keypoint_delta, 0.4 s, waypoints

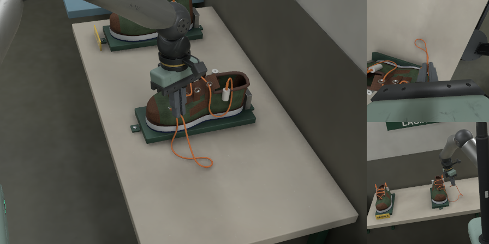R 29 786 892, 10 99 -13, -75 -1 -67, 5. Camera 932, 3 68 74, 100 -5 0

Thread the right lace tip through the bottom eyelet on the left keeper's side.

R498490572481497458478497488
